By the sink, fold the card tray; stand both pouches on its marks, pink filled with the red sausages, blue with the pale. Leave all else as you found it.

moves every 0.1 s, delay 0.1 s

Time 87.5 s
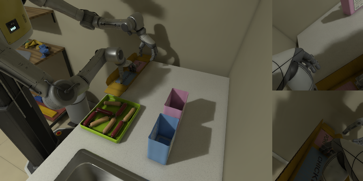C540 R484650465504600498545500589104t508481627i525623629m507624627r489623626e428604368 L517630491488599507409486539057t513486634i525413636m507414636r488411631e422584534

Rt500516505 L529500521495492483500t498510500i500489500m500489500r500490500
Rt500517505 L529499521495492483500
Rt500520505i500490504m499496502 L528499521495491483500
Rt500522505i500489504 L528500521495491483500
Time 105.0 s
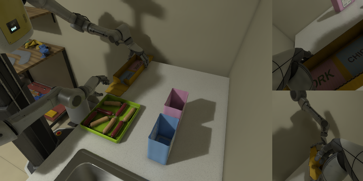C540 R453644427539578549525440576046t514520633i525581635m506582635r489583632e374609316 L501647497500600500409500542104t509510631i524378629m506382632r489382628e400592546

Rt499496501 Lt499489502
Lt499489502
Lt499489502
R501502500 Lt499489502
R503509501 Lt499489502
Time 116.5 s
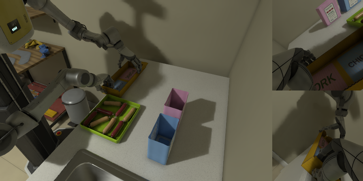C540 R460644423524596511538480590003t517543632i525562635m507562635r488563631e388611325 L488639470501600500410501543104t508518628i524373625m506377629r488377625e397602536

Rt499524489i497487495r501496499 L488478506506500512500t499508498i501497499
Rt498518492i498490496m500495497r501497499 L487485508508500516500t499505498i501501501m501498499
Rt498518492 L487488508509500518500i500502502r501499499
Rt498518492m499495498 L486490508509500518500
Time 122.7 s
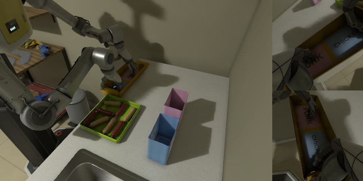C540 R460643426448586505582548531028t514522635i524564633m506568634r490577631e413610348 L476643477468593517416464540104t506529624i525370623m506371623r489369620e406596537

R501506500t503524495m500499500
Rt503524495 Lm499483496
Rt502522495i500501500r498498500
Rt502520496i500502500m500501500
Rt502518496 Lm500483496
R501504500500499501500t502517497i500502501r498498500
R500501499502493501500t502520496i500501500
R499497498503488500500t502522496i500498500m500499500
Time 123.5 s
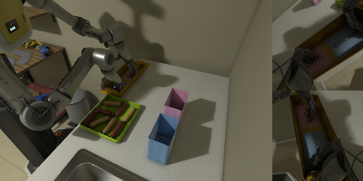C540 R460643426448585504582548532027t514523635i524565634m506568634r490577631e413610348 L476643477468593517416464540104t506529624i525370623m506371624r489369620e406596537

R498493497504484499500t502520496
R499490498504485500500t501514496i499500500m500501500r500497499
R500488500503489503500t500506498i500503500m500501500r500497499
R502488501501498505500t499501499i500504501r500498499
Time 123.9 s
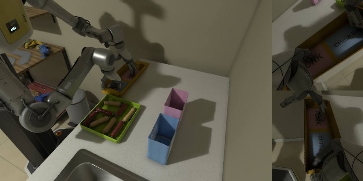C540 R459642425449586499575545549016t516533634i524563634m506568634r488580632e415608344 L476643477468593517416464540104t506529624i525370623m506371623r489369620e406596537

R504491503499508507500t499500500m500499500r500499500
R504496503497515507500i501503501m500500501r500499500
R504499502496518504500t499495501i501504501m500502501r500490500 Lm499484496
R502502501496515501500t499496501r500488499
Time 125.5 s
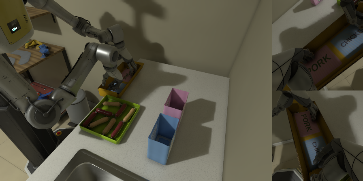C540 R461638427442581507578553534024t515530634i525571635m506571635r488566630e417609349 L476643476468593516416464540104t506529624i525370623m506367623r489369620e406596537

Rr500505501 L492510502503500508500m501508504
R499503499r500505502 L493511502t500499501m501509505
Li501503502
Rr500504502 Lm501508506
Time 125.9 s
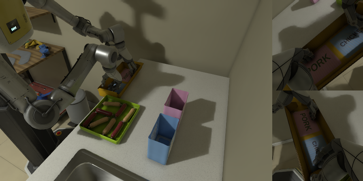C540 R460639427442581507578553532024t515530634i525571635m506571635r489569630e416609349 L476643476465592517417462540104t506530624i524368622m506368621r489369620e407596536

R499501499500499501500r500505502 Li501503502m501508506
R499499498500494502500r499505502 Li501503502m501508506
R498498497501489504500t500498500i500502500m500502500r499506501 Li501503502m501508506
R497497497501485506500r499505501 Li501503502m501508506
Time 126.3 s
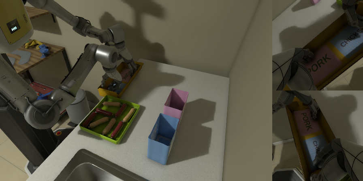C540 R460639427441580505576554535024t515530634i525571635m506571635r489572632e417609349 L476643476466593517416463540104t507529625i525369623m506370622r489369620e407596537

R496496496502482505500t500498500i500502500m500502500r499505501e519486494
R496497494503481501500t500497500i500503500m500503500r499505500e514487488 Li501503502m501508507
R496498493504482496500i500502500m500502500r499503500
R495499493505482494500t499496500i500504500m500504500r499504500
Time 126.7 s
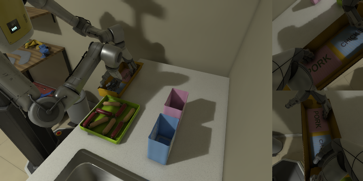C540 R458638425437577492563557554029t515528634i525573635m506574635r489578632e422604346 L476643476467593517416463540104t506529625i525370624m507370623r489369620e407596537

R494500493505483493500r499502500 Li500500499m501507506
R495502492505485490500m500502500 Li499498499
R496504493505487487500t501503500i500497500m500497500r500497499 Li499498499
R497505495504489485500t500503500i500498500m500499500r500492499
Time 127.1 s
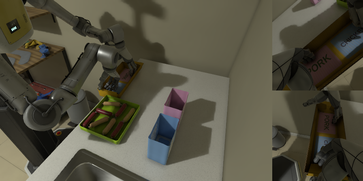C540 R457638422450585484553545572037t514524634i525577635m507577635r488582632e421603340 L476643476467593517416463540104t506529625i525372624m507370624r489369620e407596537

R498505497502489484500t501508499i499496499m500498499r500498499 Lm501507505
R498505498500490483500t500507498r500499500
R499505499499490483500t500505499r500499500
R499505499499490483500t500502500i500499500r500499500
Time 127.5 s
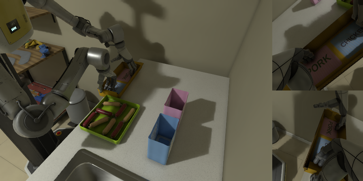C540 R457640420473594481549531581027t515531633i524573635m507576635r488579631e417604335 L476643476467593517416463540104t506529625i525370624m506370624r489369620e407596537

R499505499499490483500t499501500
R498505499500490483500t499501500r500499500
R498506499500491485500t500502499i500498500m500497500
R499507499501494490500t500502499
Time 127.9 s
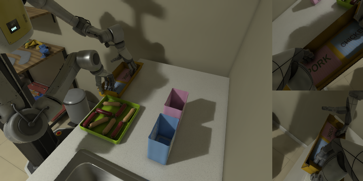C540 R457642420500598478543520588025t516532633i524572635m507575634r488578631e412604331 L476643476467593517416463540104t506529625i525370624m506370624r489369620e407596537

R499508499503497495500t500502500r500499500
R499507497506498497500t499502500
R499505495508498496500t500502500
R498504494509498496500t500502499
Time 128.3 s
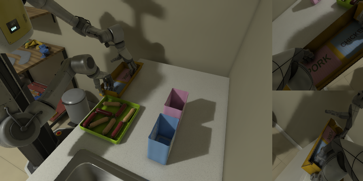C540 R457644420512598484539510591023t516533633i524572635m507573634r488577631e407605327 L476643476467593517416463540104t506529625i525370624m507370624r489369620e407596537

R498503494510498496500t499501500r500499500
R498502494513498495500t499501500
R498502494513497494500t499500500
R497501494511498495500t499500500
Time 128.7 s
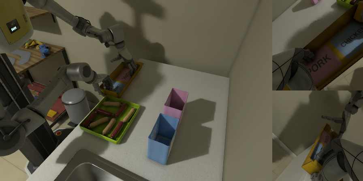C540 R457644419518598500536493593023t516534633i524574635m507574635r488576631e398605320 L476643476467593517416463540104t506529625i525370624m507370624r489369620e407596537

R498501496507499497500t499500500
R499500498t499502500i500494499r500499500
Rt500503499i500493498
R500500500t500505499i500491498m500495499 L500500500500500500500
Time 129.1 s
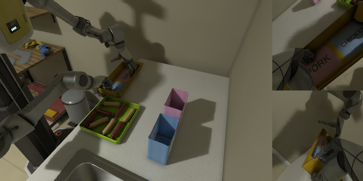C540 R457644418523597511534481592025t516535633i525576636m507575635r488575631e392604315 L476643476467593517416463540104t506529625i525370624m507370624r489369620e407596537

Rt500505499i499490498r500499500
R499499500t500505499r500499500 L499500501m499502502
Rt500508498i499492499m500497500r500499500 Lm499496498
Rt500510497i499491498m499496499r500498500 Lm499495497
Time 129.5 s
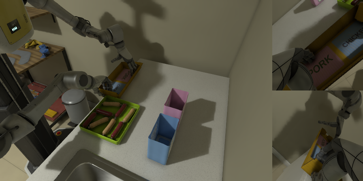C540 R457644418523597511534481592020t516536633i525573635m507572635r489574631e392604315 L477643476470594516415466540104t506529625i525370624m508376628r489369620e406596537

Rt500511497i499490498m499495499 Lm499495496
Rt500512496i499489497r500498500 L498503501501500503500m499495497
R499500499501500500500t501513495i499489497m500495498r500498500 L496508501502500506500m499495497
R500500499t501515495i499488497m500494498 L494511502503500508500
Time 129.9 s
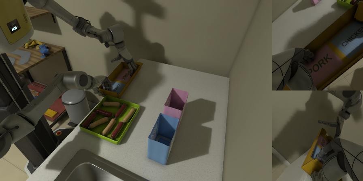C540 R457644418523597511534481592018t516537633i524572636m506571635r489572631e392604315 L476643476467593517416463540104t506529625i525370624m507372624r489369620e406596537

Rt501515495i499487497r500498500 L494512502m500495499
Rt501516495i499486496m500493498r500498499 Lm500496500
Rt501517494i499485496m500492498r500497499 Li501502501
Rt501519493i499485495 L496512502503500507500i501503501m500496501
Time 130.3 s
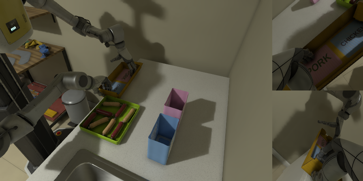C540 R457644418523597512534480592017t517538633i525572636m506571635r489570631e392604315 L476643477466593517416462540104t506529625i524368622m506370622r489369620e407596537

Rt501520492i498484495m500492497r500499500
Rt501521492i498483495r500499500 Li501503502m500495502
R500500500499500500500t501522491m500491497
R501499502497500501500t501523491r500498500 Li502503502
R502498504495500502500t502524490i498482494 Lm500494502
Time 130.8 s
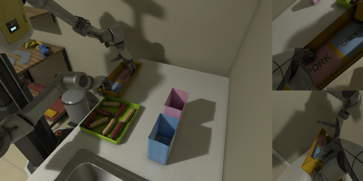C540 R457644418523597512534480592016t517538633i525571636m507570635r489569631e392604315 L476643477466593517416463540104t506529625i524369622m506371622r489369620e407596537

R503497505495501502500t502526489i498482494r500498500 Li502504502
R503497504496501501500t501516494i499489497m499495498r500499500 Lm500493502
Rt500504499i500499500m500499500r500501500 Li501503502
Rt500501499i500502500m500502500r500502500
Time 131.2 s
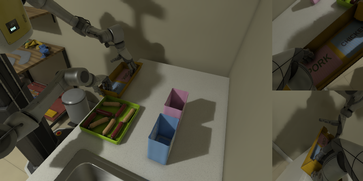C540 R457644419521598506535487593016t516537633i525569635m507569635r489567631e396604318 L476643476467593517416463540104t506529625i526370623m506371623r489369620e407596537

R501498502i500502500r500502500 Lm501492501
Rt500502499i500502500m500502500r500502500 Li499501501
Rt500502499m500502500r500502500
R501500502498500501500i500502500m500502500r500502500 Li499500500m501492501
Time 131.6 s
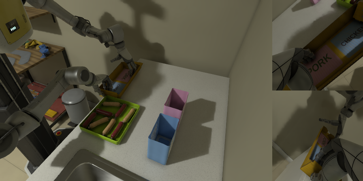C540 R457644419521598505535488593023t516533634i525572636m507571635r489569631e397604318 L476643476467593517416463540104t506529625i526372624m506371624r489369620e407596537

R502503504494501503500i500502500 Li498500500
R502505505490502504500 L496512502m501491501
R502505505489502504500t501504499 Li499500499
R502505504491501504500t501505499 Li500499499
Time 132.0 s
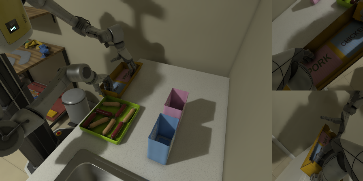C540 R458644419519598499536494593026t515531634i525575636m507573635r489571631e401605321 L476643476467593517416463540104t506529625i525371624m506371624r489369620e407596537

Rt501506499m500499500 Lm501491500
Rt500501500i500499499r500501500
Rt500504499i499496499r500497500
Rt501513497i499491498m499496499 Lm501490499
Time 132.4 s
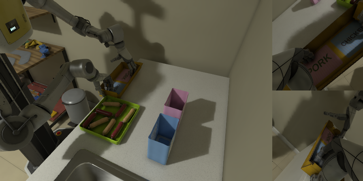C540 R458645420515598489538504593028t515530634i525575636m507573635r489572631e405605325 L476643477467593517416463540104t506529625i525371624m507371624r489369620e407596537

Rt503528491i498484496m499493497
Rt505541482i498478493m499489496
Rt505541481
R500501501501500499500t505540481i498479492m500490496r500498501 Lm501490499
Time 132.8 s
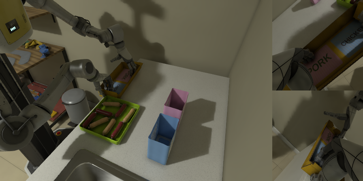C540 R458645420515598489538504593022t516532633i524570635m506570634r489568631e405605325 L476643477467593517416463539104t506529625i525371624m507370624r489369620e407596537

R499499499505499498500t504539481m500489496
R499498497508498497500t504539482
R498497496509498496500t504538482i498478492r500494498 Lm501489499
R498496496508499497500t504537483m500487495
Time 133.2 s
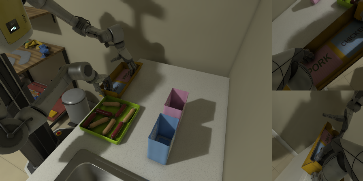C540 R458645419517598496536498593020t516535633i525571635m506571635r489568632e401605321 L476643477467593517416463539104t506529625i525371624m507371624r489369620e407596537

Rt503536483
R499498499t503534483i497477491m499487494 Lm500488498
R499498499500500500500t503534483
Rt503534483 Lm499488498
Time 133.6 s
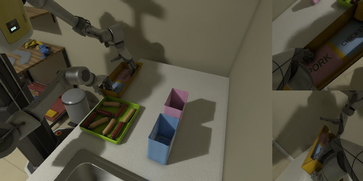C540 R457645419520598503535490593018t516536633i526571635m507571635r489568632e397604318 L476643477467593517416463539104t506529625i525371624m507371624r489369620e407596537

Rt503534483
Rt503534483
R500499501t502534483 L497512502
R502499506500502500500t502534483r500493497 L501512505503501508500
R504499510500504500500t502534483m500488495 L504511507503502508500m499487498
R505499514500504500500t502536483i497479492 L506511508503503508500
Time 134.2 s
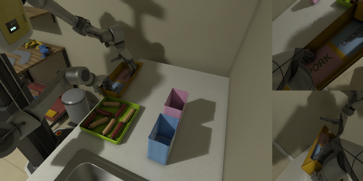C540 R458645419520598503537489592018t516535633i525570635m506569634r488566631e397605319 L477643477467593518417463540104t506529625i525371624m507371624r489369620e407596537

R505499513500503500500t503536483m500490496 L507510509502503508500
R504499509t503537482 L506510509502503508500
Rt502537482 L504510507
Rt502537482
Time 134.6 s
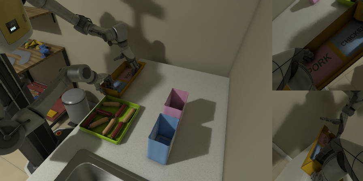C540 R459645423520598503540489591018t516535633i525569635m506569634r488566631e397608324 L480643480467592519419462544104t506529625i525371624m507370624r489369620e409593537

Rt502537482 Lm498487498
Rt502537482
Rt502537482 Lm497486498
Rt502537482 L497506503
Rt502537482 L497496503m496486497
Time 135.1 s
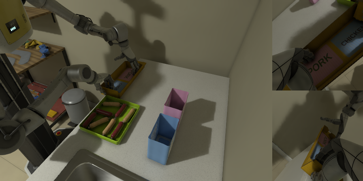C540 R459645423520598503540489591018t516535633i525569635m506569634r488566631e397608324 L481643480466592519419461545104t506529625i525371624m508370624r489369620e410593537

Rt502537482 L499486502502499505500
Rt501536483 L501477498500499501500m498493497
Rt501536483 L501475493498499495500t500499501m501509503r500501501
Rt501536483 L501483488495497490500t500498501i500501501m502512504
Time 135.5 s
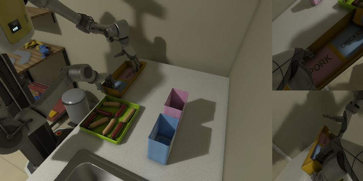C540 R460645424520598503540489591018t516535633i525569635m506569634r488566631e397608324 L481636480465592519419461544104t506529625i525371624m504358621r489369620e412591538

Rt501536483 L501493485493496487500t500499500m502511503
Rt501536483 L503498485492497485500t500502499
Rt501536483 L505501486492497485500t500504497i500496497m500498497r500496497
Rt501536483 L506507487493497486500t500505494i500494495m500495495r500494495
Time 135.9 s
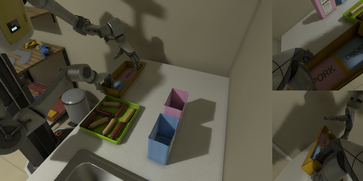C540 R459645423520598503540489591018t516535633i525569635m506569634r488566631e397608324 L483634474481598510412478543104t507527625i524371624m506370625r489370621e406595538

Rt501536483 L505514489494498488500t500504494
Rt501536483 L503521494496499492500
Rt500536483 L501525498
Rt500536483 L500523499
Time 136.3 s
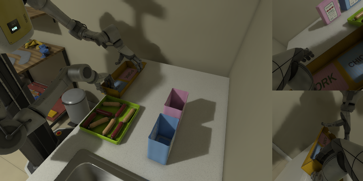C540 R459645423520598503540489591018t516535633i525569635m506569634r488566631e397608324 L486640470497600501409497541104t506532619i525365620m506365620r489364616e398602536

Rt500536483 L499517499t500499504i500503503m500503503r500503503
Rt500536483 Lt500498504i500505504m500505504r500505504
Rt500536483i498481493 L499502501500500500500t500499499i500506504m500506504r500505504
Rt500536483 L500499501t500496501i500503501m500501500r500506505
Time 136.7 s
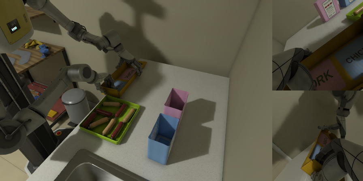C540 R459645423521598503540489591018t516535633i525569635m506569634r488566630e397608324 L486646469497600501409497541104t506533622i524367621m506368623r489367618e396604534

Rt500536483 L499499501t500490506i500503501m500500499
Rt500536483i497481493 L499498501t500489508
Rt500536483 L499497501500500500500t500491506r500502501
Rt500536483 L500497501t499494503r500503501
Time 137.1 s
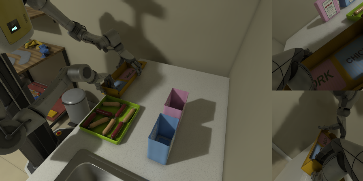C540 R459645423521598503540489591018t516535633i525569635m506569634r488566630e397608324 L486645470496600501409496541104t506530623i525369622m506370623r489372623e397603534

Rt499536483 L500497500t499496502i500503502
Rt499536483 Lt499497502
Rt499536483 L499498500t499497502
Rt499536483 Lt499497501
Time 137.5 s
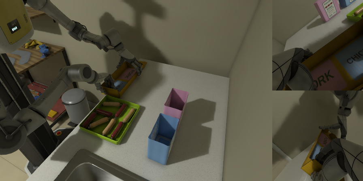C540 R460645424521598503540489591018t516535633i525569635m506569634r488566630e397608324 L487644470496600501409496541104t507529624i525370623m506370623r489374623e397603534

Rt499536483 Lt499497501m500501501
Rt499536483 L499501500t498497501i500502501m500502501
Rt499536483 L498507501500500499500t498496502i500504503m500503502
Rt499536483 L497512501t498495503i500505503
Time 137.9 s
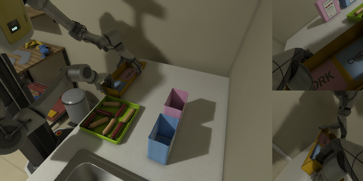C540 R459645423520598503540489591018t516535633i525569635m506569634r488566631e397608324 L487645470497600501409496541104t507527625i525371624m506372624r489375623e397603534

Rt498536483 L497514501500500499500t498494503m500502501
Rt498536483 L496516501t500494502i500505502m501500500r499500500
Rt498535483r501494498 L497517501499500500500t500493503i500505503m500499500
Rt498535483 Lt500493503
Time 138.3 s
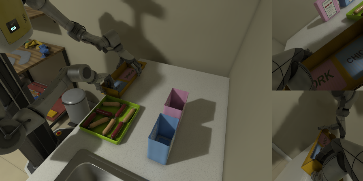C540 R459645423520598503540489591017t516536633i525569635m506569635r488566631e397608324 L486646470498600502409498541104t507528625i525368622m506374625r489372622e396604534

Rt498535483
Rt498535483 Lt499494503r500502501
Rt498535483 L499511501t499494503
Rt497535483 L500505501t500494503
Rt497535483 L502498501500501501500t500493504
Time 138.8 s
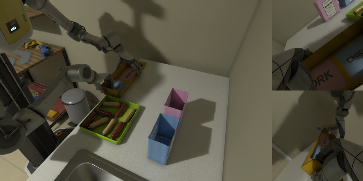C540 R459645423520598503540489591017t516536633i525569635m506569635r489566631e397608324 L486646470498600501409498541104t507529624i525366621m506372625r489370621e396604534

Rt497535483 L503494501t500493503
R500499501498501500500t497522491i499488496m500494497r500497499 L502491501t500493503
R499499502494501502500t499504499i500498500m500499500r500499500 L500494500500500500500t499495502i499506503
R499499502491502503500t500499500i500501500m500501500r500501500 Lt499495502m500501500
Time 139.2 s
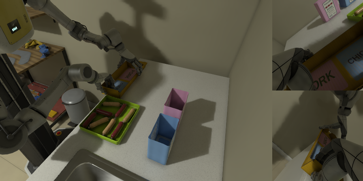C540 R460645424520598501541491591018t516535633i525569635m506569634r489566631e397608325 L488644470497600501409497542104t507525626i525371624m506372625r489372622e398603535

R500499502491502504500 Lt499495502
R500500502493501503500t500501499i500501500m500501500r500502500 Lt499495502r500501500
R500500501t500501499i500501500m500501500 L499499500t499496502
R499500500499500501500m500502500 Lt499495502
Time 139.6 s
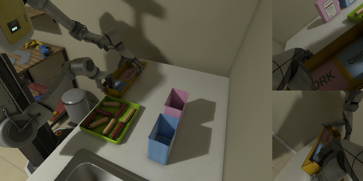C540 R460645424516598490543502590023t516532633i525571635m506570635r489567631e403608329 L488644470497600501409496542104t507524627i525371624m506373625r489373622e398603535

Rr500501500 Lt499494502m500501501
Rt500499501m500501501r500503501 Lt499495502i500504502r500499500
Rt500504500i500497500m500499500r500499501 Lt498495502
Rt501511498i499494499m500496500 Lt498494502i500505502m500501500
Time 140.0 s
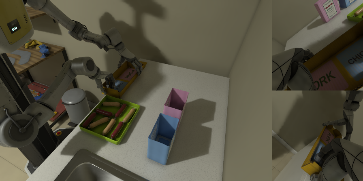C540 R460645424515598490543503590025t515531633i525572635m506572635r489570631e404608329 L488644470497600501409496542104t507522628i525372625m506374626r489373622e398602535

Rt501513497i499493498m500496499 Lt498492502r500501501
Rt500508498i499496499m500498499 L499502500t498492503i499505503m500502501
R500499500t500505499r500498499 L498508500t498492503i500506503r500502501
Rt500503499i500498500m500499500 L497513501500500499500t497492502i500507503m500502501r500502501
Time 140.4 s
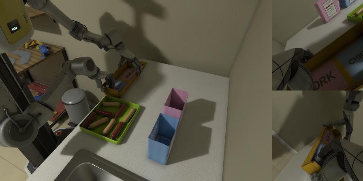C540 R460645424515598490543503590020t516534633i524570635m506570635r489567632e404608329 L488644470497600501409496542104t508520629i525373625m506375626r489373623e398602535

Rt499502500i500498500m500500501 L496516501t497491502r500502501
Rt499501500i500499500 L495518502t497497501i500506503m500499500
Rt499500500 L496515502500500500500t496499500i500508504
Rt499500500 Lt499496502i500508505r500501501
